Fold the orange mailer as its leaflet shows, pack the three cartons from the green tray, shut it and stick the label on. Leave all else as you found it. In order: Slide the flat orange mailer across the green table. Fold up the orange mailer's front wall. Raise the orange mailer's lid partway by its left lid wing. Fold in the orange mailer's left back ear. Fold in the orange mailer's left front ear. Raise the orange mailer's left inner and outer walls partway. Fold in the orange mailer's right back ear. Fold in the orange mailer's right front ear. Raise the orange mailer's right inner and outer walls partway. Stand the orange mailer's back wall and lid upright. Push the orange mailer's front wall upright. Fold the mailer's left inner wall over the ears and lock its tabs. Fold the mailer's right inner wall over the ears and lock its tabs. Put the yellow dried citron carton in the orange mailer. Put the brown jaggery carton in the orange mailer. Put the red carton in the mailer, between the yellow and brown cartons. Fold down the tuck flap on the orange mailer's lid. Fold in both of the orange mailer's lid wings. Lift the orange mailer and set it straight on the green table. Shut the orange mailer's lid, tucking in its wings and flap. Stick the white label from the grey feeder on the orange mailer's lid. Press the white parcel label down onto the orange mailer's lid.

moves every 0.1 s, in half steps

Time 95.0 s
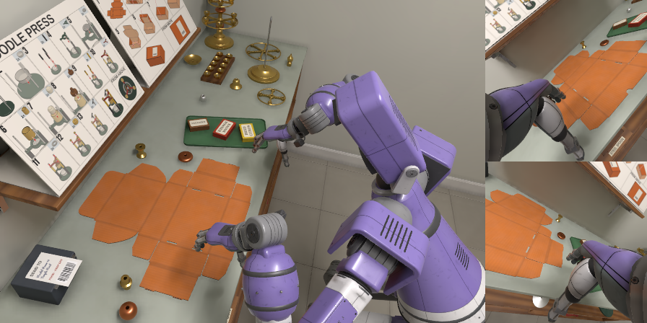C544 R541710478500600500415500552096t515488623i521606624m504606625r487607622e608674525 L505709385500600500585500448096t515512623i521394624m504394625r487393622e542710318

hold
R500496500 L500496500
R500484500e494512498 L500486500e506476491
R500470500e491514496 L500472500e510456485
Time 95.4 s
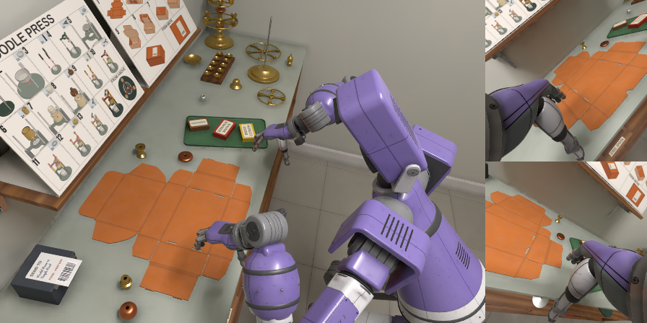C544 R541708478500600500415500552096t515488623i521606624m504606625r487607622e607674525 L505707385500600500585500447096t515512623i521394624m504394625r487393622e542708318

R500462500e494500493 L501460498e510444485
R500454500502500501500e495490491 L502452501e508438486
R501444498e493484491 L500444500e506428485
R500446500e495480491 L500446500502500501500e507432488
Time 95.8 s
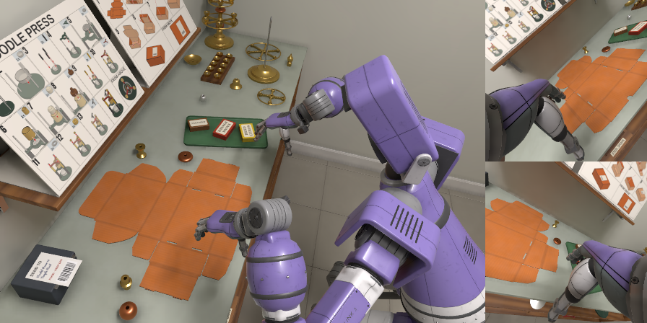C544 R541696478499600501415499552096t515488623i521606624m504606625r487607622e606673523 L505695385500600500585500447096t515512623i521394624m504394625r487393622e544693314

R500456500e499478493 L500456500e506446491
R500462500e499480493 L500462500e505454493
R500464500e499480493 L500464500e504454495
R500464500e500478494 L500464500e504454495
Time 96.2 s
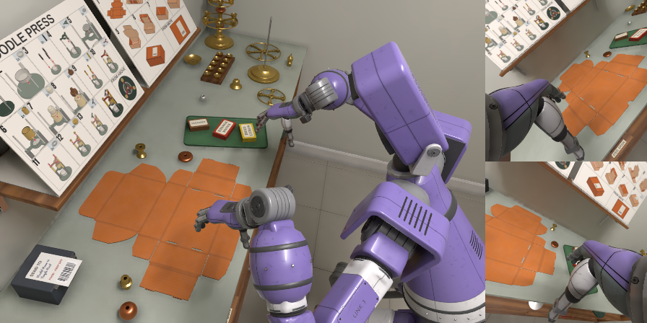C544 R541688478500600501415499552096t515488623i521606624m504606625r487607622e605668521 L505687385500600501585500448096t515512623i521394624m504394625r487393622e545682313

R500464500e500478494 L500462500e504454495
R500462500e499478493 L500462500e504452495
R500462500e499478493 L500462500e505450493
R500466500e499482493 L500466500e504456495
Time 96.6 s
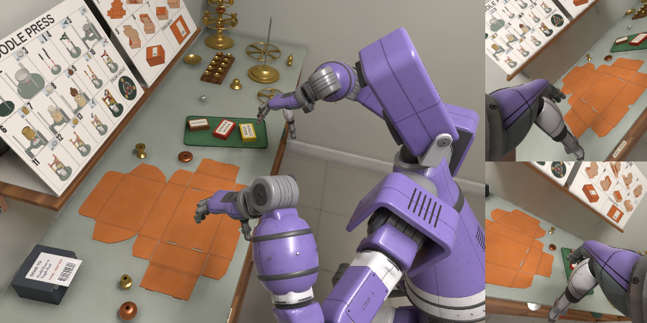C544 R541679478500600501415499552096t515488623i521606624m504606625r487607622e605663520 L505678385500600501585501448096t515512623i521394624m504394625r487393622e546671311

R500468500e499484491 L499468502e504456495
R498468499e498486488 L497468501e507454494
R498476499e502490490 L498474499e508462497
R500488500498500499500e500504489 L500488500498500499500
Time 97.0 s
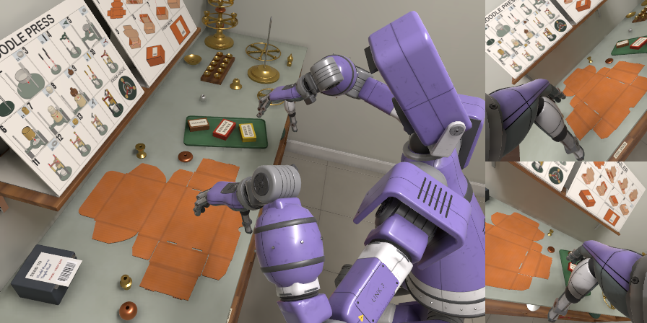C544 R541673478500600500415499552096t515488623i521606624m504606625r487607622e605659517 L505672385500600501585501448096t515512623i521394624m504394625r487393622e548662310

R500500500e497514492
hold
R500498500
hold
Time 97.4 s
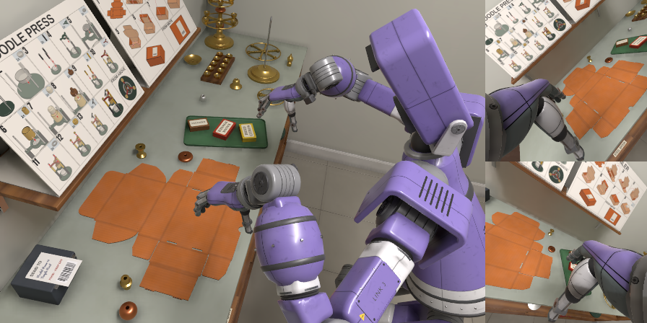C544 R541674478500600500415500552096t515488623i521606624m504606625r487607622e604661516 L505672385500600500585500448096t515512623i521394624m504394625r487393622e548660310

hold
B501501504
B504505517
B508510535
B512515551
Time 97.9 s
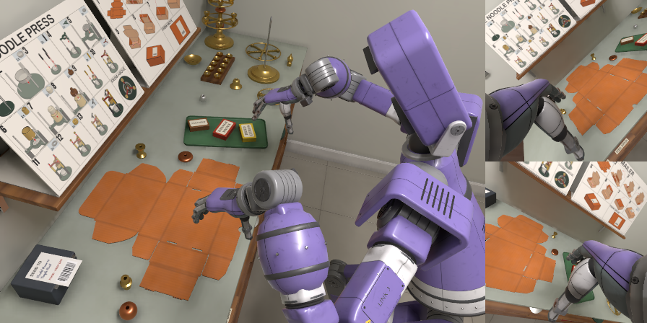C544 R535674472500600500412500548096t515488623i521606624m504606625r487607622e596661514 L504672377500600500588500452096t515512623i521394624m504394625r487393622e550660305

B514518559
B514518560
B513517558
B511514547
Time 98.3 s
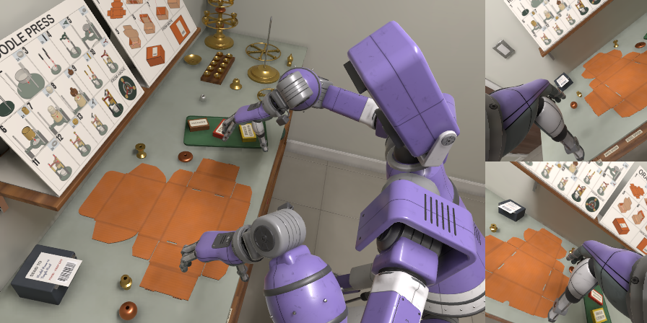C544 R514674448500600500405500531096t515488623i521606624m504606625r487607622e567661501 L501672350500600500595500469096t515512623i521394624m504394625r487393622e560660287

B507509530
hold
hold
hold
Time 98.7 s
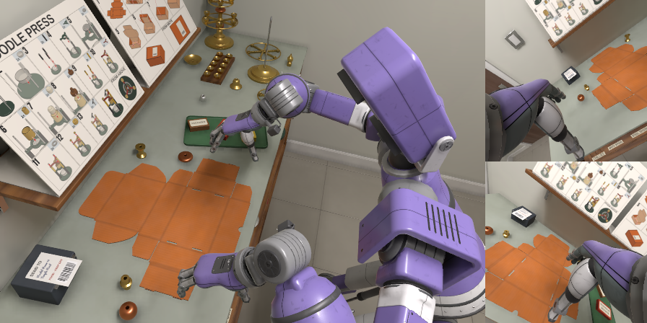C544 R509674441500600500403500526096t515488623i521606624m504606625r487607622e559661496 L501672341500600500597500474096t515512623i521394624m504394625r487393622e564660282

hold
hold
hold
L496502499
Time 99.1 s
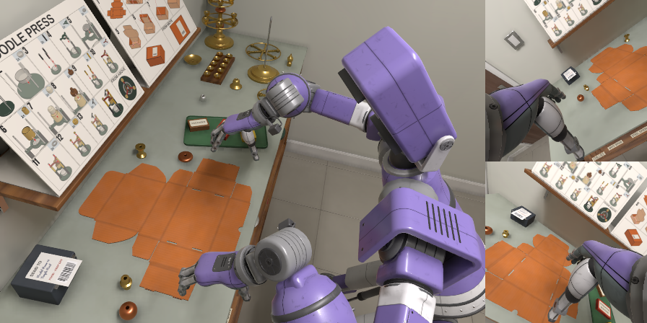C544 R509674441500600500403500526096t515488623i521606624m504606625r487607622e559661496 L502672341500600500597500474096t515512623i521394624m504394625r487393622e564660282

L484506496504500501500e496516505
L466514493508500501500e489536511
L450524491510500502500e481552520
L435538491510502502500e473562530
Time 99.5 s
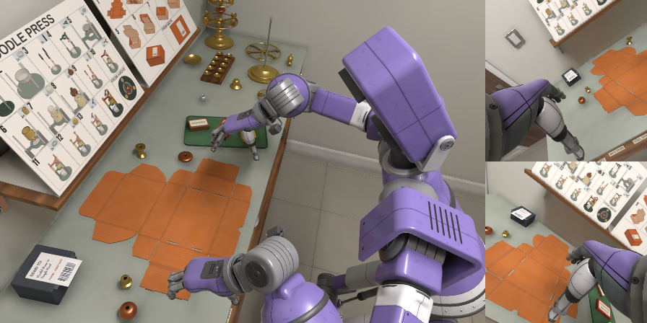C544 R510673441500600500403500526096t515488623i521606624m504606625r487607622e559661496 L495675340499600505596502474096t515512623i521394624m504394625r487393622e562667284

L424552497508504501500e466570540
L418568510506508500500e459574553
L414584526504512500500e453576567
L416596548501516498500e447574582
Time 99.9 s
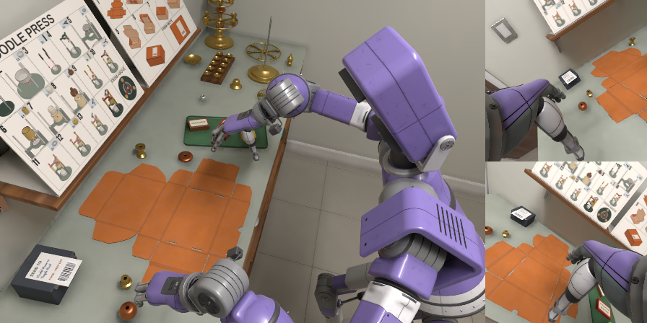C544 R510674441500600500403500526096t515488623i521606624m504606625r487607622e559661496 L477690342501599511595503468096t515512623i521394624m504394625r487393622e553683296

L422598570497520497500e445562592
L431598591491524496500e444550600
L443590604487528499500e447538604
L456580614484532502500e454528602
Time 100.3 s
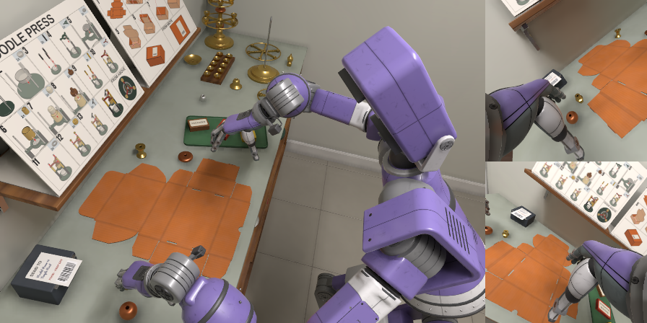C544 R509674441500600500403500526096t515488623i521606624m504606625r487607622e559661496 L462711361506600505587497451096t515512623i521394624m504394625r487393622e540694318

L467564614481532503500e460516598
L476548607481530503500e468506591
L486534589483526504500e477502573
L493522566487520506500e486500550
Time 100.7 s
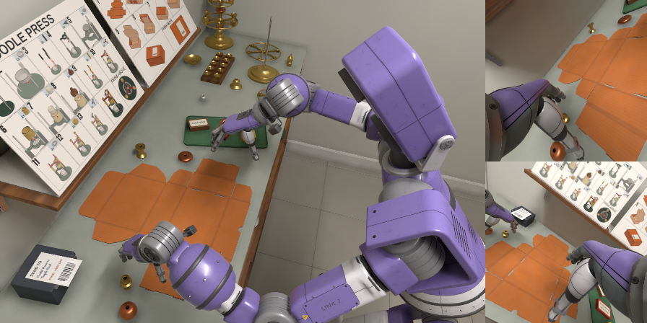C544 R509674441500600500403500526096t515488623i521606624m504606625r487607622e559661496 L456723383504599490574491434096t515512623i521394624m504394625r487393622e533696337

L496514542492512503500e494500532
L499506519497506503500
hold
hold
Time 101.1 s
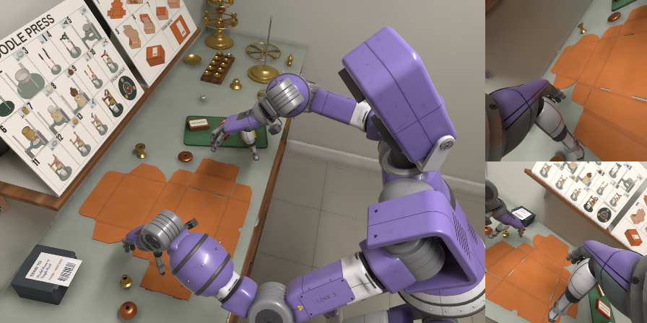C544 R509674441500600500403500526096t515488623i521606624m504606625r487607622e559661496 L456724389501599486570489429096t515512623i521394624m504394625r487393622e532696342

R498504506 Lm500501500r500501500
R489528528501492498500t500506501i500494501m500494500r500494500e528492533 L501502498t500494501i500506501m500506500r500506500
R478554554503486497500t500511501i500489501m500488500r500488500e552486558 L500506500t500489501i500511501m500512500r500512500
R473564567503484497500t500511501i500488501m500488500r500488500e559500556 L499508502t500488501i500512501m500512500r500512500
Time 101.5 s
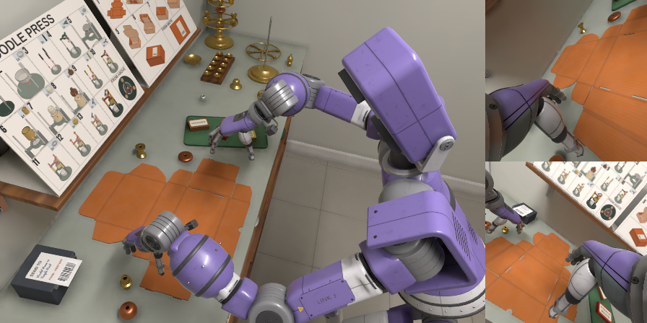C544 R507680447501600501402501521090t515494624i521598626m504600625r488600622e565660502 L456725388501599486570490430090t515506624i521402626m504400625r488400622e532696341

R473566567501482496500t500505500i500495500m500495500r500495500e554518543 L500508500t500494500i500505500m500505500r500505500
R472566564501482496500t500505500i500496500m500495500r500496500e546534529 L501510498r500504500
R471566566503484497500t500507501i500497500m500498500e542536524 L500510500t500493500i500503500m500502500
R472566569503484499500t500502500i500499500r500498500 L500508500t500498500i500501500r500502500
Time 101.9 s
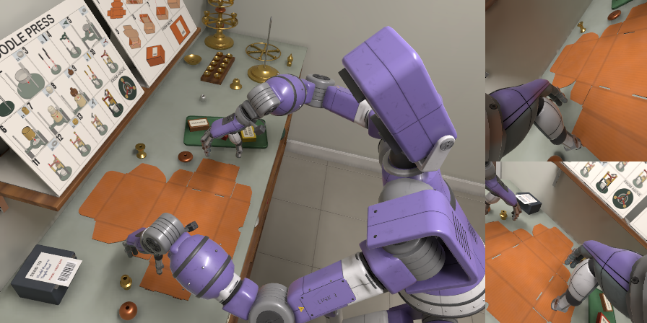C544 R501694462504600504400504508073t515503625i521591626m504592625r488592622e575666509 L456727388501599486570490430076t515498624i521408626m504406625r488408622e532696341

R474566565503482499500t500505500i500498500m500498500r500499500 L500510500t500495500i500502500
R473566567503482497500t500511500i500494500m500496500 L500508500t500501500m500502500
R471566566503484497500t500498500i500501500m500499500 L500508500m500501500
R472568564503484497500i500502500 L500508500
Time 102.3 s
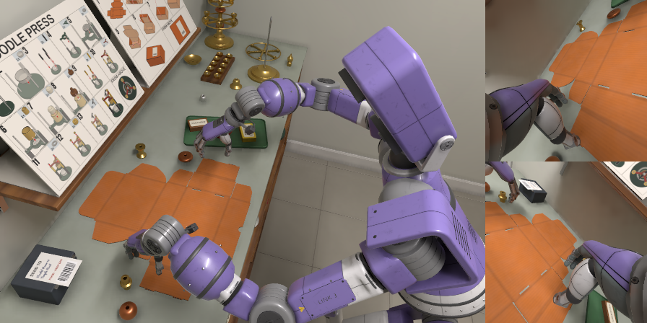C544 R495709476506600506400506494063t515510625i521588626m504589625r488591622e581670512 L456729388501599486570490430072t515496624i521409626m504409625r488408622e533697342

R475566563503484497500i500503500 L500508500
R474564565503482497500 L500508500t500501500
R474566565503482497500 L500508500
R472564564503484499500 L500508500
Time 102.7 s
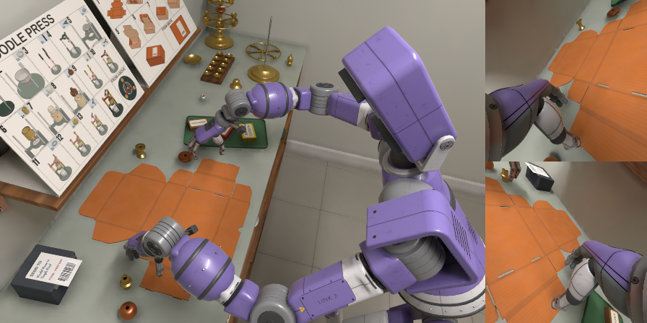C544 R489723491508599509402510481072t515503625i521590626m504590625r488591622e581674510 L456731388501599486570490430073t515497624i521409626m504409625r488408622e533698342

R475562561503484499500 L498508499
R485538537503490499500 L498506499
L500502500
hold
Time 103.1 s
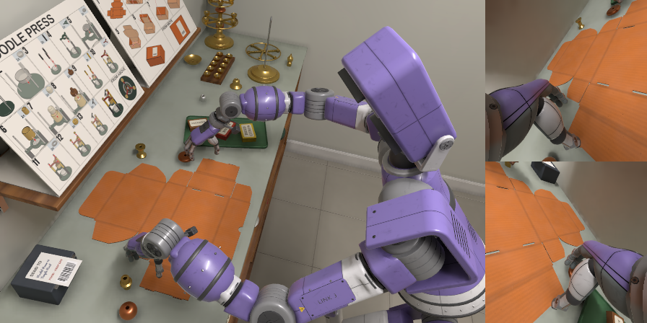C544 R485732499508599511404511474072t515503625i521590626m504590625r488591622e578676507 L456732388501599486570490430073t515497624i521409626m504409625r488408622e533698342

R500498500
R500502500502502501500 L500502500
R499508493506514500500 L500516500
R499516487513526501500 L498532499
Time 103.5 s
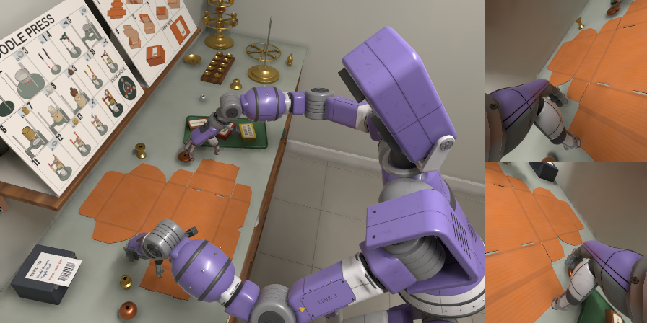C544 R485733499509599513403511479072t515503625i521590626m504590625r488591622e578676507 L456733388501599486570490430073t515497624i521409626m504409625r488408622e534698342

R500522483514532502500e490504494 L498540499
R500522483514532502500 L498536499
R500520485516532502500 L500528500
R499520482517532500500 L502518501
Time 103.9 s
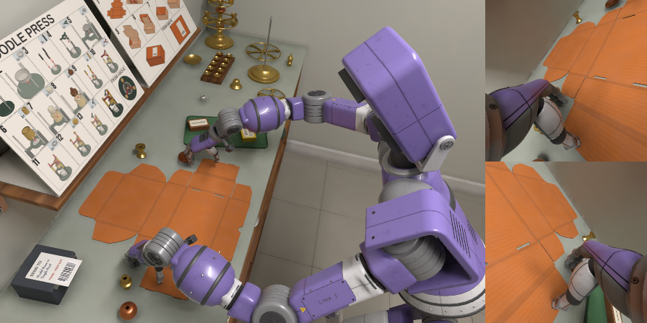C544 R485737496512597522401511504072t515503625i521590626m504590625r488591622e576678505 L455741388501599486570490430073t515497624i521409626m504409625r488408622e535700343

R499522482515532500500 L502514501
R500524485513530501500 L502512501
R502526490508518501500 L502512501
R502526494504506501500 L503514499
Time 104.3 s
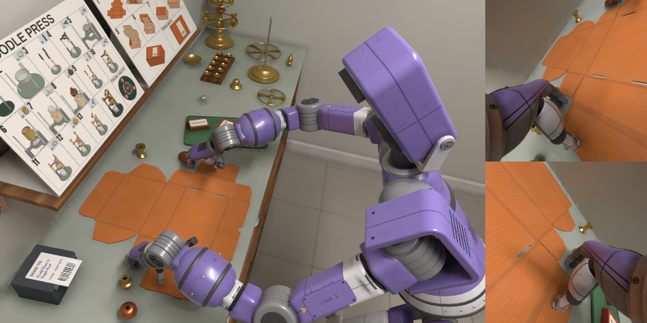C544 R486742492516595528404509525072t515503625i521590626m504590625r488591622e571682499 L456743389500599487570491430072t515497624i521410625m504409625r488408622e536701343

L503514499
R504516501 L503514499i501499500
hold
Ri502502500
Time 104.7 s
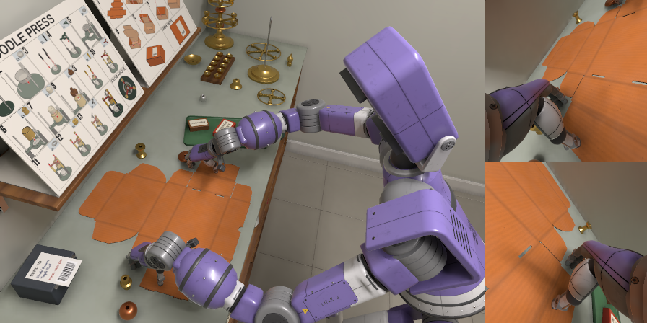C544 R485743492514595528404506526072t515503625i520590625m504590625r488591622e572683499 L456743388499599488570492430073t515497624i520410625m504409625r488408622e536701342

R504512501 L504512500
R512508492498498495500 L517508500i502499500
R525502482496494494500i503501500 L534502501
R544500477491486494500 L551500491
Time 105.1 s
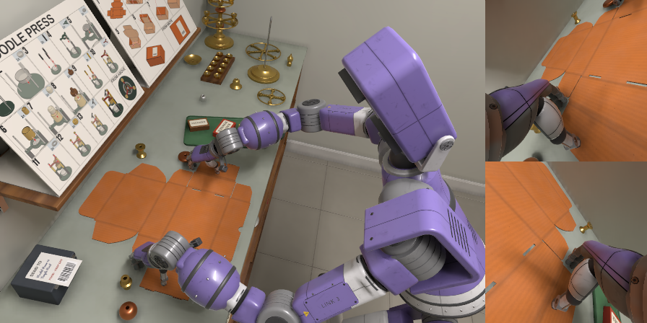C544 R488743490514595528403507524074t515503625i520594625m504590625r488591622e574683501 L459743389500599487571491430074t515497624i521407625m504409625r488408622e538703340

R560502479489478496500 L561502477i501502501
R564502481489474496500i502496501e554488543 L563502472499500497500i501502501
R564502481487474495500 L562502469
R564504481487474495500i501496501 L562502469i501502500
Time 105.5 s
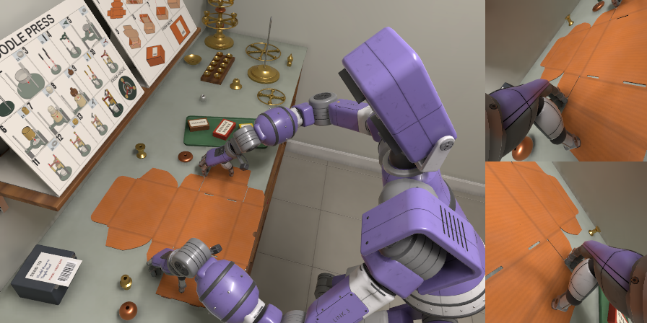C544 R501742486511597523401510507074t515503625i522592625m504590625r488591622e585681510 L472742383500599487571491430073t515497624i522408626m504409625r488408622e547709330

R566504481486472497500i501496500 L564502470
R566504481486472497500 L563502472
R566504481487474495500i500497500 L563502472i500501500
R564504481487474495500 L563502472
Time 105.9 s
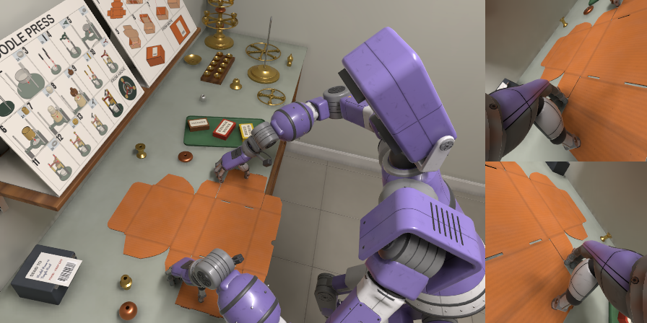C544 R514742482508598516401510486072t515503625i522590625m504590625r488591622e597678516 L486743377500599487571491430073t515497624i522410626m504409625r488408622e558711320

R561504482488476497500i500499500 L559502472
R539504488493484497500 L537502483
R514502497
Li499500500
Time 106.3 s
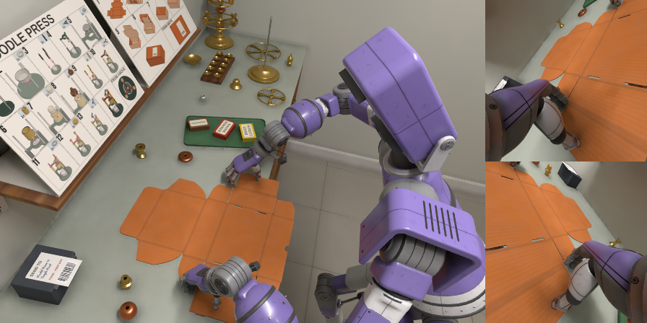C544 R522743479508599511404510475072t515503625i521589625m504590625r488591622e604676519 L494743373500599487571490430072t515497624i522410626m504409625r488408622e564711315

Ri501500500
Ri500501500
Li500499500e489480480
Li500499500e477458461
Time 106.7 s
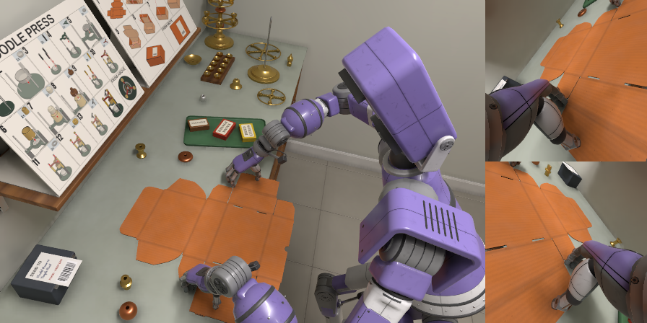C544 R522743479508599511404511475072t515503625i521590625m504590625r488591622e604676519 L494743373501599487570490430072t515497624i521410626m504409625r488408622e563709313

Li500498500e472450458
Le473450461
Ri500501501 Le472450467
Le473450472
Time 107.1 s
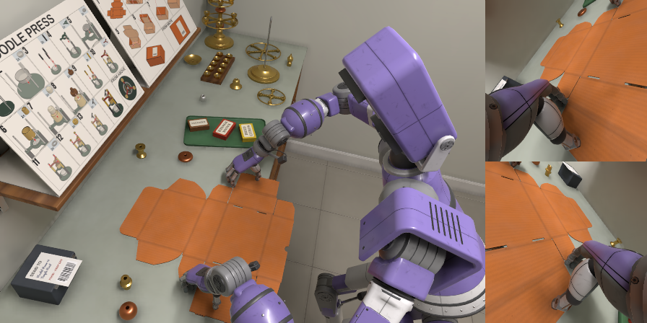C544 R522742479508599511404511475072t515503625i521590625m504590625r488591622e604676519 L494743373501599486570490430073t515497624i521410626m504409625r488408622e557698304

R499500497500498500500 L499500502i500498499e477454478
R497490486498488499500 L506486513506494507500e493474484
R496478473496476499500 L513470527514486514500
R496480462496468500500i500501499 L522474537518482520500i500501500
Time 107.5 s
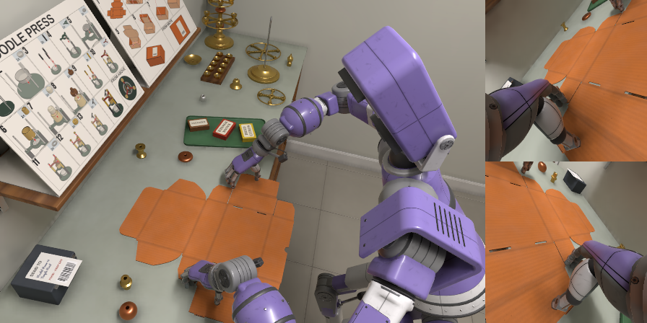C544 R522740476507599511407510466073t515503625i521591626m504590625r488591622e603675519 L495740376496600491574497433073t515497624i521408625m504409625r488408622e555692301

R497488454496464500500i500500499 L526482543519478523500i500501501
R499496450496464500500 L530488549521478523500
R499498450496464500500e474500494 L530490549520478525500
R498496452494464500500 L531492547520478525500
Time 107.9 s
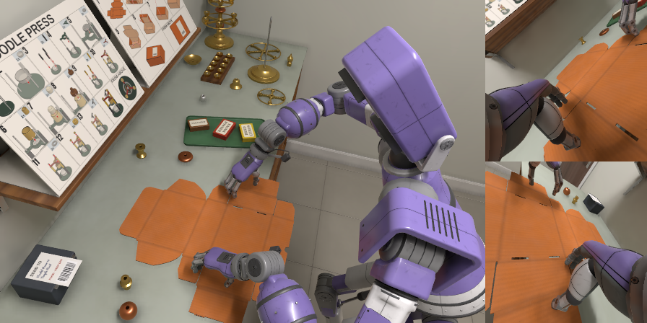C544 R521739465504600509420509441073t515503625i521591625m504590625r488591622e599675518 L501736387479598504583520448073t515497624i521409626m504409625r488408622e564702304

R499496450494466500500 L533490548521478523500
R499498450496464500500 L543490550521478523500
R499498450496464500500 L556492548519480523500
R498498452494464500500 L576496537512486518500e584540538
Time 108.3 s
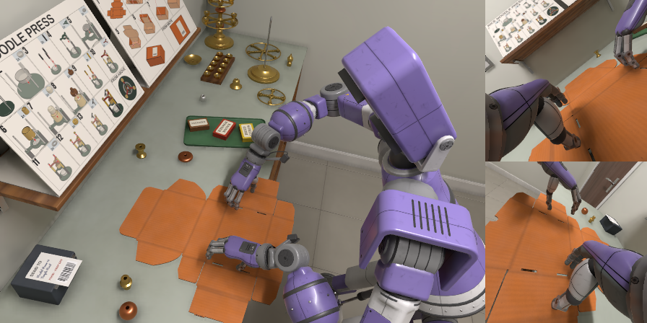C544 R521738454502600506438506422073t515503625i521591625m504590625r488591622e592677515 L510734397461591514584541466073t515497624i521409626m504409625r488408622e579716314

R497498449494464500500 L595500526506490511500e588524523
R497498449495466502500 L600504514502496505500e584510510
R499500450496466500500 L601506511e582502501
R499516454496468500500 L604508510500500500500e582494499
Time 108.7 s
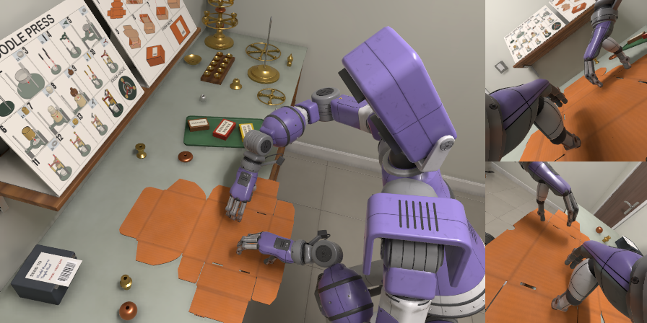C544 R520738443500600502462502408073t515503625i521591625m504590625r488591622e584679510 L531734402456588515584547471073t515497624i521409626m504409625r488408622e598719317

R498532462496472500500 L596516508e577488497
R499540480498484499500 L558548511e546490497
R500538494 L516574513e514498503
R500526500 L494540510e495506507
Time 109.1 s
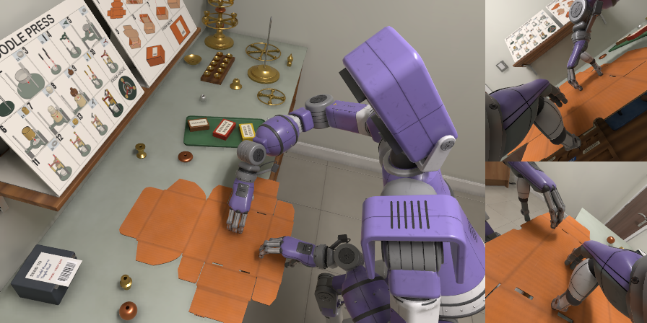C544 R520743437500600500474500403072t515502625i521589625m504588624r488591622e581683506 L545744404455588515584547471073t515497624i521409626m504409625r488408622e609717317

Rm499503501 L480484507e487510510
R502524505501500498500m499504501 L476456505e484510513
Rt499502500i500502500m499505501 L474450507e481512516
Rt499503500 L468450509t500495501e474514522
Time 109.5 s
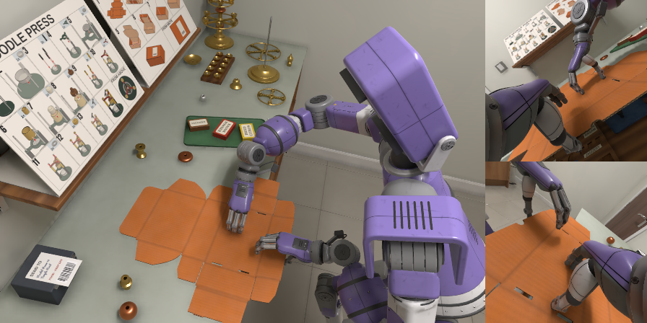C544 R520743437499600500475500403072t516502624i521590625m504588624r488591622e580683506 L541737405456588515584547471079t514503624i521409626m504409625r488408622e606719319

Rm500506502 L463454511t501492501e469516524
R505524504i500502501 L456456512t502489501
Rm500506502 L452462513t503487501
Rt498503500m501507501 L447470513t503487501
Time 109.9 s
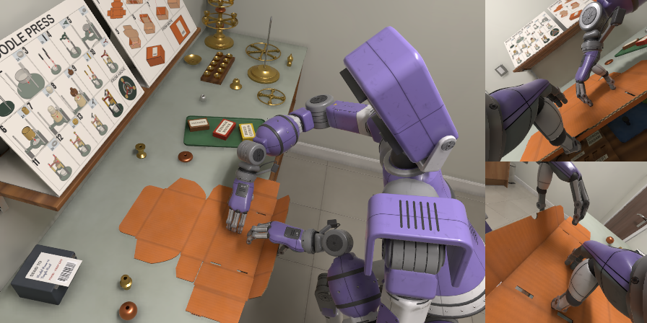C544 R520743438499600499474499403072t516503624i521591626m503589625r488591622e581683506 L534729407456589515584546471077t514501624i521409626m504409625r488408622e599722325

Ri501501500m501507501 L445478514t502488501
L443492514
L443504514t502489501e455504516
Rm501507501 L445514512
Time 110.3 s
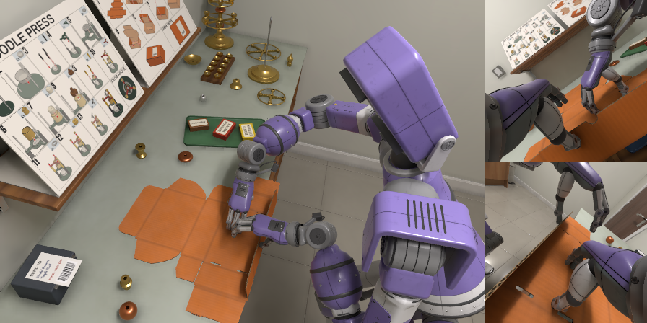C544 R520743438499600499474499403073t516503624i521591626m504590625r488591622e581683506 L523726410456589515584546471073t515497624i521409626m504409625r488408622e590724330

Rt497502500i501500499 L448520511
L467514506
L484506502
Rt497502501m501508502 Lt500492500
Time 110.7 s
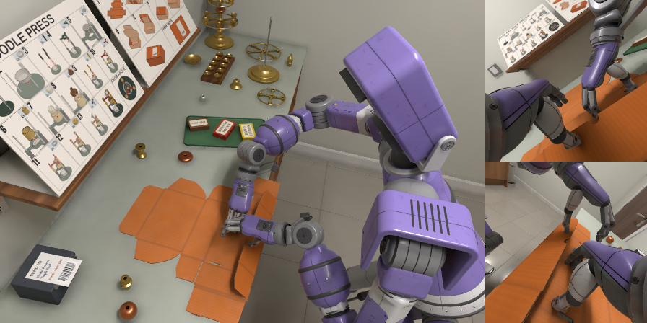C544 R520743438499600500474499403073t516503624i522591625m504590625r488591622e581683506 L517729412456589515584546471072t516496625i521409626m504409625r488408622e586724332

Lt499493500
Ri499499501 L491496501
L471468497t499494500
R506522502501500498500t496502500m501509502 L447442492
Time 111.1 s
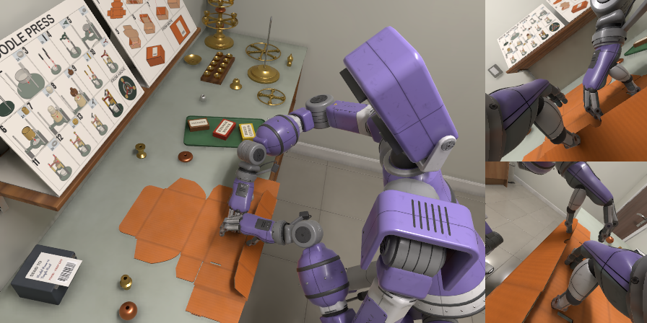C544 R520743438499600500474499403072t516503625i521591626m504590625r488591622e581683506 L514726412456589515584547471070t516494624i521409626m504409625r488408622e583724333

R505500498501508498500 L429442484499502497500t499497500e422486507
R504480495498518499500t499502500m501502501 L416456479494504493500t500503500e411476501
R503476493497528503500t502505500i500497500m500496499 L408478478489506485500t500506500e408468499
R507484499495534507500t503511500i500494500m499491498 L405494479486510477500t500506500
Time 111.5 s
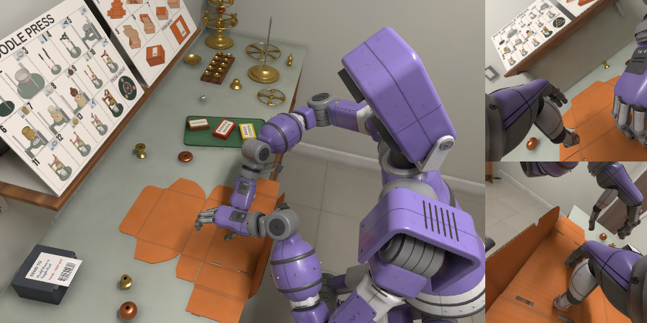C544 R520740437498600499461498408070t514506625i521590626m505592626r488591622e583682508 L497717408462592512586540467069t515493625i521409626m504409625r488408622e565720334

R511496500495534507500t502516499i500491500m500493499 L409506480482512475500
R512498498493534506500t500493500i500503500m500502500 L411508481483512474500
R512498498493534506500 L409510480483512472500
R512498498495534507500 L408510482483514474500
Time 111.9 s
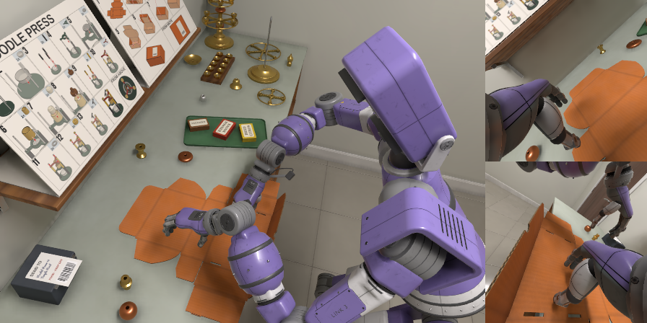C544 R522739436492600496439492421067t515507625i521588626m504590625r488591622e591683511 L477719403482598502588517455073t515497625i521409626m504409625r488408622e546709336

R512498498495534507500 L408512482483514474500
R510498496493534506500 L408512482483512474500
R510498497495534507500 L410514483483512474500
R510498497495532507500e526524493 L414516484484512476500
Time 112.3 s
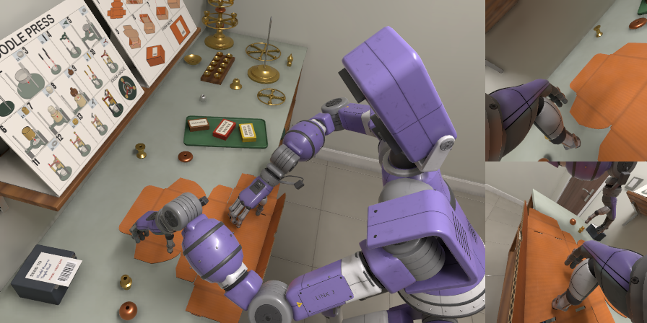C544 R524738436486599494421486440072t515503625i521590626m504591625r488591622e598689511 L458722398503599489584491446073t515497625i521409626m504409625r488408622e530695345

R510498497495532507500e525526491 L428534492487510480500
R510498497495534507500e525534486 L444560499489506485500
R512500498495534507500 L467582506494504493500
R510498496495534507500 L483590510
